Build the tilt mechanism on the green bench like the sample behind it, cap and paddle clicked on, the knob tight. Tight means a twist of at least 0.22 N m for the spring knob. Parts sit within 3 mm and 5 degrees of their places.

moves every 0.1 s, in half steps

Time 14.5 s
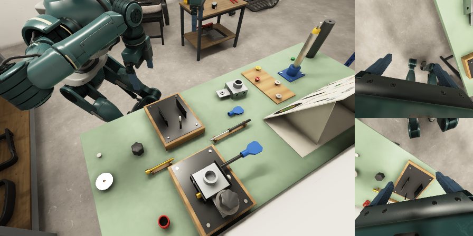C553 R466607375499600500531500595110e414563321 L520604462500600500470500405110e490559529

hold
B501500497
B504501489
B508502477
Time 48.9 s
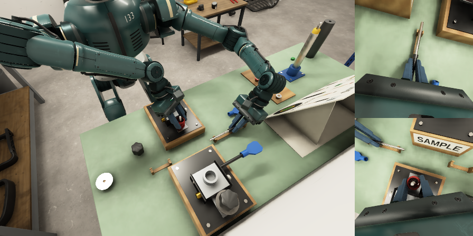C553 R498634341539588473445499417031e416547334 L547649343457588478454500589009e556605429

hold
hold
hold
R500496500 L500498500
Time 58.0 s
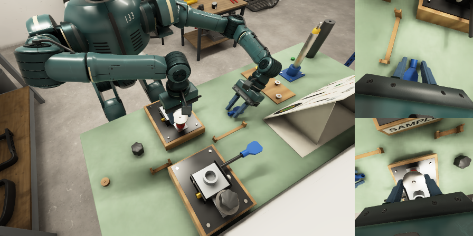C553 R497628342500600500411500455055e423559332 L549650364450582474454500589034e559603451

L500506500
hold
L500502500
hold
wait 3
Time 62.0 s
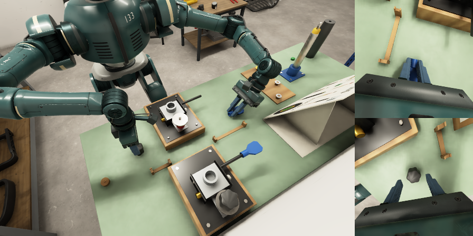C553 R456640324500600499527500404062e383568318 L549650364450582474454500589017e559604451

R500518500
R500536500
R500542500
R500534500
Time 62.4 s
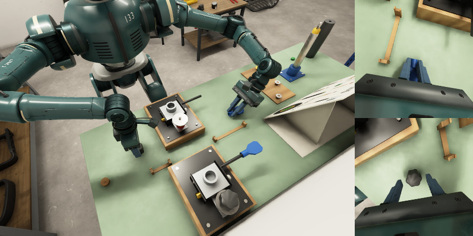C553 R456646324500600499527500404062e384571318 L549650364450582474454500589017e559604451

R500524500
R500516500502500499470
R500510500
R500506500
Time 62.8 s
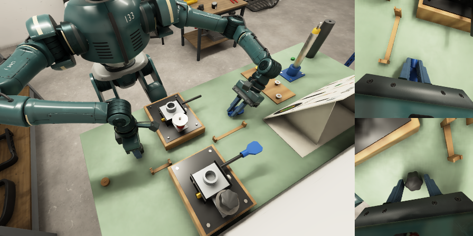C553 R456650325500600500527500404049e384573317 L549650364450582474454500589017e559604451

hold
hold
R500486500
R503466501500496500500
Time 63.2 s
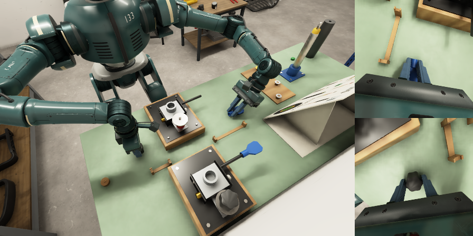C553 R456649325500600500527500404042e384573317 L549650364450582474454500589017e559604451

R512440505498466501500
R525422511500434500500
R543420519501410502500
R558428524501400502500e554470510
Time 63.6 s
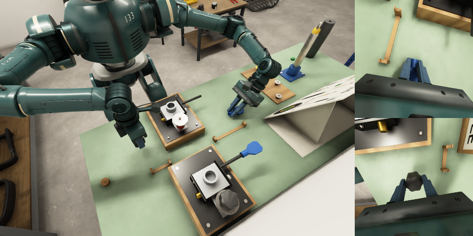C553 R461635326500600500562501422042e388567318 L549650364450582474454500589017e559604451

R571438530500394500500
R577442533499392498500
R581448536500392500500
R584454537500392500500
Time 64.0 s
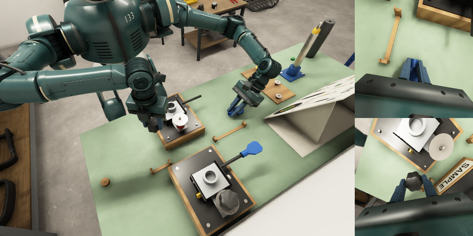C553 R477622333499600500599501486042e403563322 L549650364450582474454500589017e559604451

R587462537500392500500
R585472538500396500500
R569488531500416500500
R549504520500440500500
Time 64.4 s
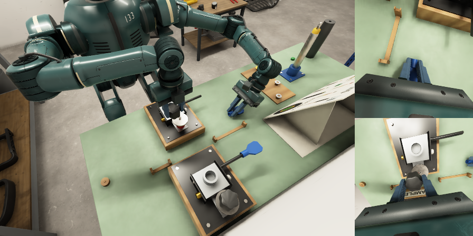C553 R493616341499600500584501554042e420564328 L549650364449582474454500589017e559604451

R526514508499466498500
R508516502499484498500
R500512500
R500508500
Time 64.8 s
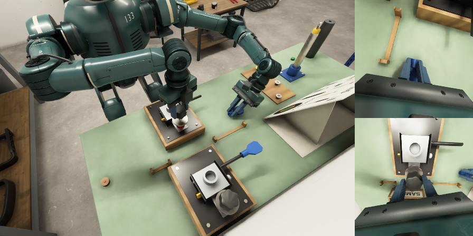C553 R496619342499600500574501567042e423566330 L549650364450582474454500589017e559604451

hold
hold
hold
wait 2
R499506498502500499500
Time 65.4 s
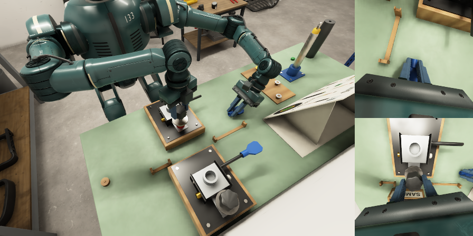C553 R497620342499600500574501567042e423566330 L549650364450582474454500589017e559604451

R499512498503500501500
R500516500e500502500
R501516502
R500518500
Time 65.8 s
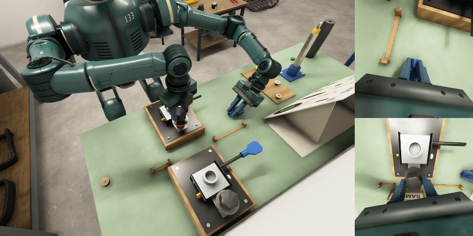C553 R496623342499600501574500567042e423567329 L549650364450582474454500589017e559604451

R500518500
hold
hold
R501504497500544500500 L500484500
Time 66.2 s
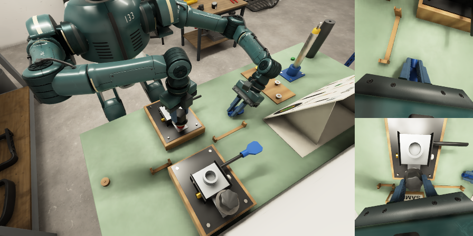C553 R496625342499600501576500565042e423568329 L549650364450582474454500589017e559604451

R499504498500588500500 L497468502
R499504498500608500500 L484452512
R499504498500612500500 L466450525502500499500
R499504498500612500500 L436462545504500495500
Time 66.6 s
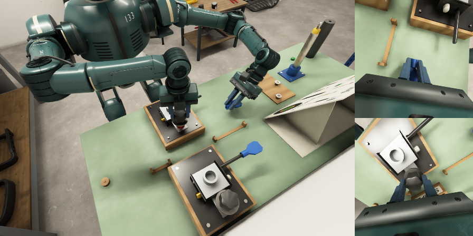C553 R496625342500600501600500495042e422566329 L544641368451583474454500589017e560600454

R499504498500612500500 L414478559503500494500e500460563
R499504498498610501500 L414492562503500494500
R499502498498612501500 L426494555
R499502498500612500500e501480506 L446498538502502499500
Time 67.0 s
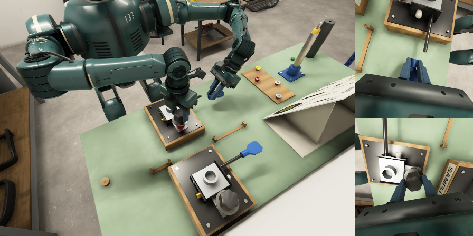C553 R496625342500600501567500426042e422564330 L527639379454586476454500589017e559593466

R499502498500612500500 L464496526502502499500
R499502498498610501500 L481498511502500499500
R499502498499610503500 L493498504
R499502498501612502500 L498500501
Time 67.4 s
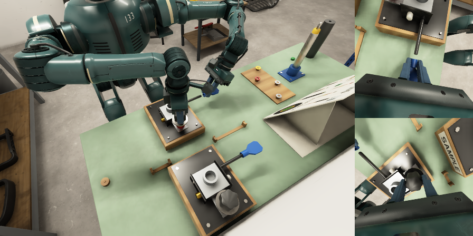C553 R496625342500600500495500400042e422560331 L524638382455586477454500589017e559592469

R499502498500610500500
R500502500500610500500
R500504500501604502510
R500504500501566502500
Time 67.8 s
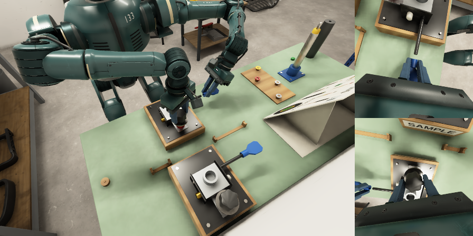C553 R496625342500600500429500430050e423557333 L524638382455586477454500589017e559592469

R500502500500526500500
hold
hold
hold
R500482500 L494498497
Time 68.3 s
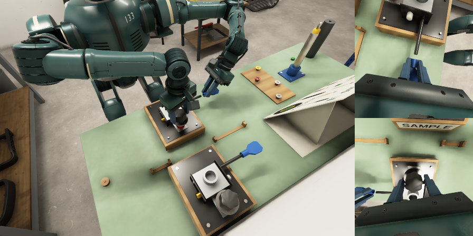C553 R496625342500600500426500433052e423557333 L524638382455586477454500589017e559592469

R500468500 L487496494501500497500
R501462502507500500500 L483496491
R496468505519498501500 L483498491
R479484508533498501500 L484500493
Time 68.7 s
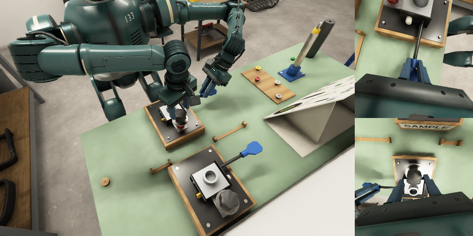C553 R496618342499600506426503433052e422556333 L521638380456587477454500589017e559593466

R462502511541498499500 L484500493
R468514505530498499500 L483500491
R489516497 L483500491
R516510491
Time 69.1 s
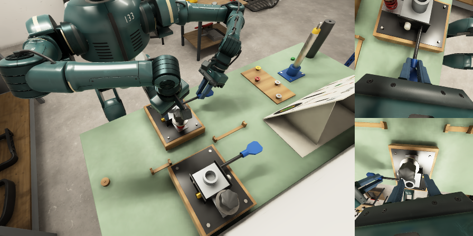C553 R491620343500597525427517434052e416561327 L518638378456587477454500589017e560595464

R530506480 L497500499
R521506465
R503506457
R479506459e481498491
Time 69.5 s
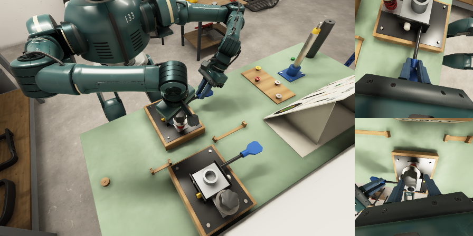C553 R494620338500597526427518434052e419563328 L517638378456587477454500589017e560595464

R462506471e466490485
R457506497
R463506517
R477506520
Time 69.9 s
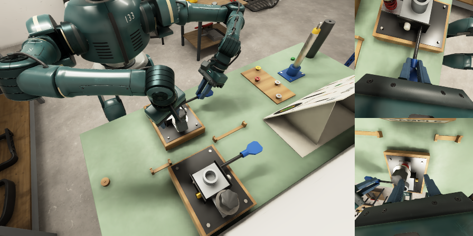C553 R487620336500597525427518434052e412561325 L517638378456587477454500589017e560595463

hold
hold
hold
R499506519 L492500493
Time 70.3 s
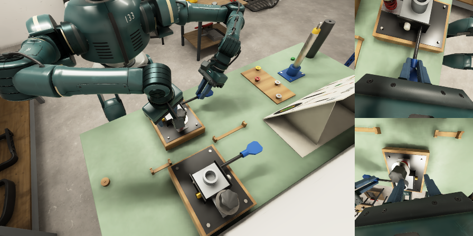C553 R486620337500597525427517434052e411561325 L517638378456587477454500589017e560595464

R501508537 L485502490
R519508540 L478502490499502503500
R536508525 L475500489
R542508501
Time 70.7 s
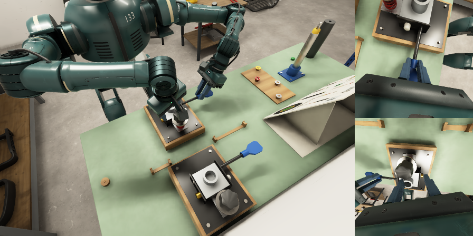C553 R490620344500597525427517434051e415560327 L517638378457588478454500589017e560596462

R539508480
R522508462 L487500494
R501508453 L494500497
R478508458 L495500499
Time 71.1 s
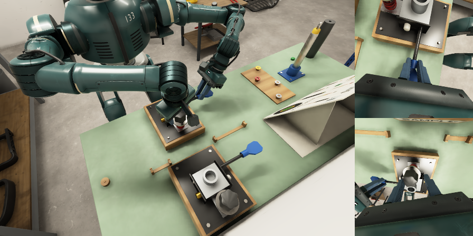C553 R494620338500597526427518434052e419563329 L517638378457587478454500589017e560596462

R461508472
R454508497
R457508518
R475508536499500503500
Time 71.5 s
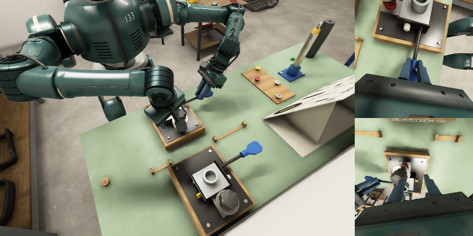C553 R487620336501597525427518434052e411562325 L517638378456587478454500589017e560596462

R497508546
R520508542
R538508526
R545508502
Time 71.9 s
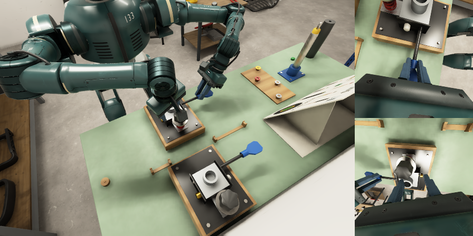C553 R489620343500597526427518434051e414561327 L517638378456587477454500589017e560596462

R541508479
R523508461
R503508454
R479508459
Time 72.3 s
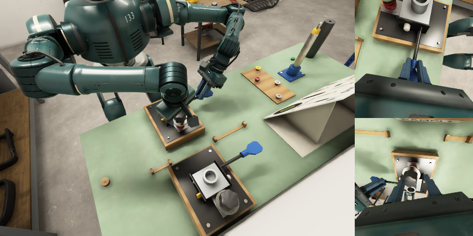C553 R494620338500596526427518434052e420563328 L517638378456587477454500589017e560596462

R461508472
R454508497
R457508518
R475508536
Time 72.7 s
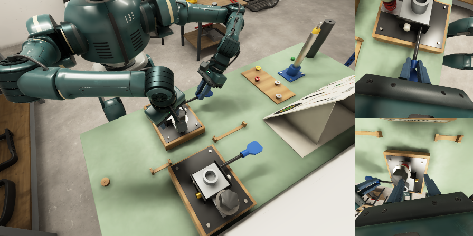C553 R487620336501597526427518434052e411562325 L517638378456587477454500589017e560596462

R494508545e503486505
R520508542
R537508527
R545508502
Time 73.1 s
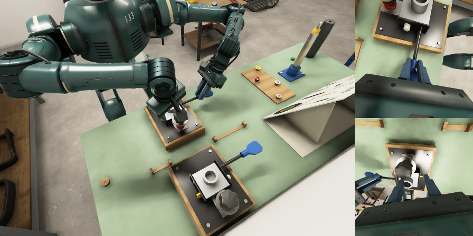C553 R489620343500597526427518434051e414560327 L517638378456587477454500589017e560596462

R541508479
R524508463
R502508455
R479508459
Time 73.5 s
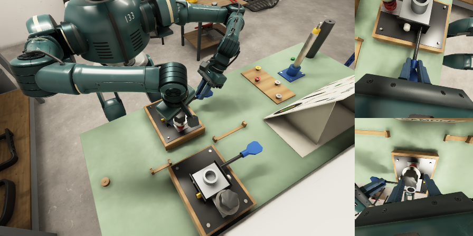C553 R494621338500596526427518434052e419563329 L517638378456587477454500589017e560596462

R462508471
R454508497
R457508518
R475508536
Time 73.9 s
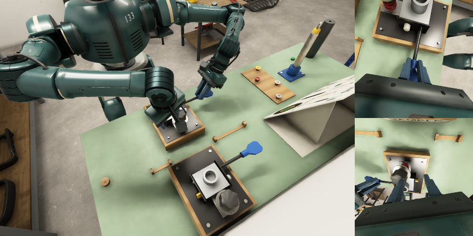C553 R487621336501597526427518434052e411562325 L517638378456587477454500589017e560596462

R496508544
R519508540
R537508527
R545508502
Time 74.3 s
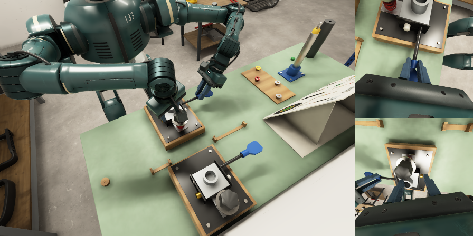C553 R489621343500597526427518434051e414561327 L517638378456587477454500589017e560596462

R542508480
R523510461
R503508454
R479508459
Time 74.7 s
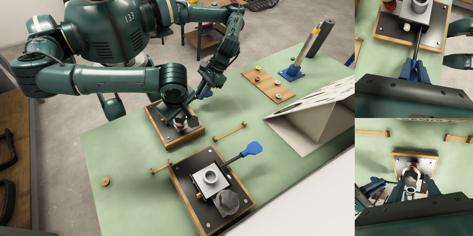C553 R494621338500596527427518434052e420563328 L517638378456587477454500589017e560596462

R462508471
R456508496
R461508516
R473508518
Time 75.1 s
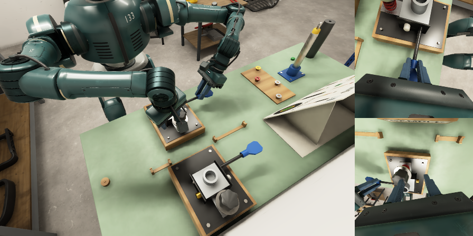C553 R488621336501597525427518435052e412562325 L517638378456587478454500589017e560596462

hold
R494508506
hold
R495506503 L495500499
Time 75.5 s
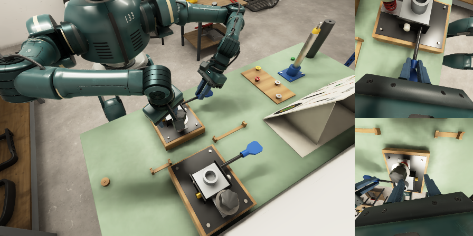C553 R486621337501597525427518434052e411562325 L517638378456587477454500589017e560596462

R494496501 L496498498500500500500
R499488503495498503500 L499496498
R538486517470492501500
R573494534449484500500
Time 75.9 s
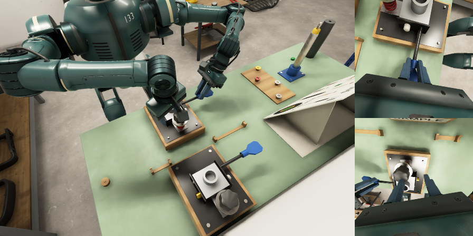C553 R491619339499599513429509430052e414559327 L517637378457588478455500589017e560596462

R564512530459474496500
R527528510482470497500
R502532496497466499500
R499526498500468500480e502512496
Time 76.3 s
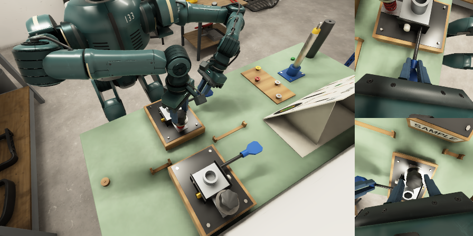C553 R497624342499600500447499416052e423558332 L517637378457587478454500589017e560596462

R500518500502478499500e498506497
R497510499500488500500
R500504500500496500500
hold
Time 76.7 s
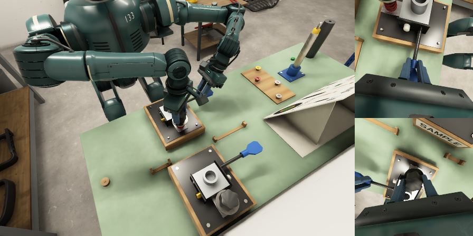C553 R497625342500600500453500412042e423558332 L517637378457587478454500589017e560596462

hold
hold
hold
R500504500500534500500
R500504500500568500500
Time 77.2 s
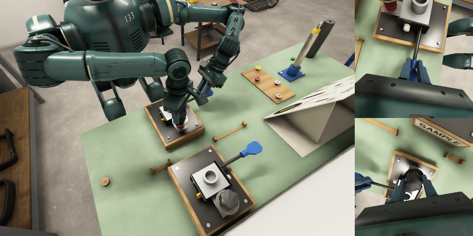C553 R497625342500600500447500415042e423558332 L517637378457587478454500589017e560596462

R500506500500586500500
R498506501500588500500
R498506501500588500500
R498506501500586500500
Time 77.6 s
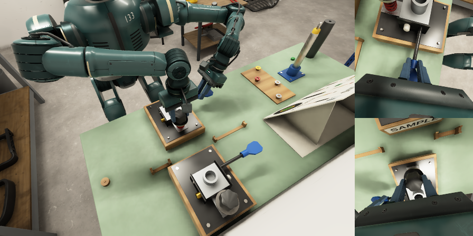C553 R496625342500600500408500461042e423555334 L517637378457587478454500589017e560596462

R500506500500576500500
R500506500500560500500
R500506500500536500500
R500506500500516500500
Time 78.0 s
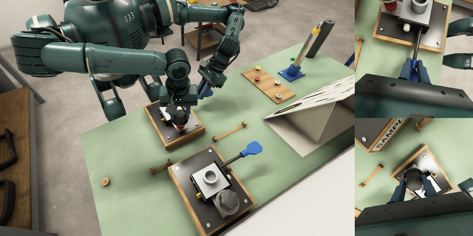C553 R496625342500600500400500501042e424553335 L517637378457587478454500589017e560596462

hold
hold
R500506500500540500500
R498506501500578500500
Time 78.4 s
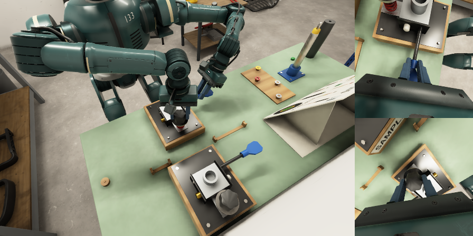C553 R496625342500600500401500512042e424553335 L517637378457587478454500589017e560596462

R500506500501596502500
R500506500501594502500
R500506500501582502500e507480517
R500506500501564502500
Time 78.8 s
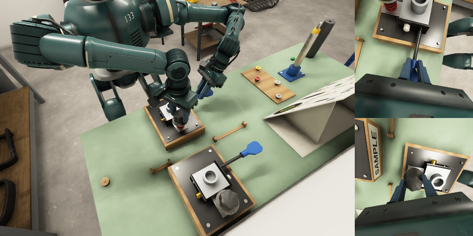C553 R496625342500600500426500568042e425549338 L517637378457587478454500589017e560596462

R500506500501538502500
hold
hold
R500506500500506500500
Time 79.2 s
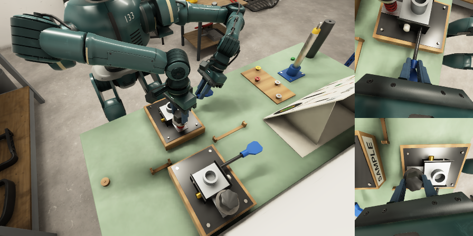C553 R496625342499600500437499578042e425548339 L517637378457587478454500589017e560596462

hold
hold
R500506500501542502500
R500506500501572502500
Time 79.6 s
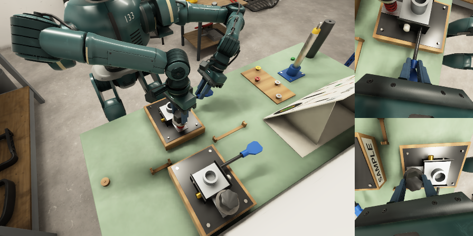C553 R496625342500600500445500583042e425547339 L517637378457587478454500589017e560596462

R500506500501560502500
hold
R501506502500508500500
hold
hold
